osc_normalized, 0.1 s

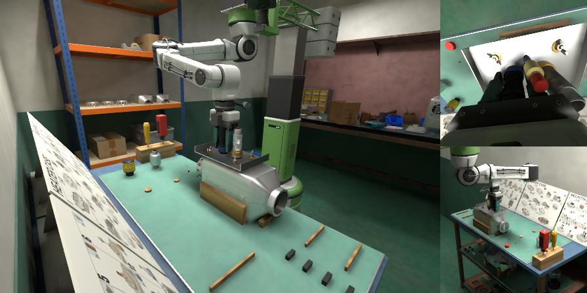R 666 240 190, 0 0 -100, 0 100 0, 46. Base. Camera 1141 735 407, -65 -70 -30, -74 67 2

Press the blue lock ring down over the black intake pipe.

[0.000, 0.000, 0.115, 0.000, 0.000, 0.000, 0.02, 0.000, 0.000, 0.000]
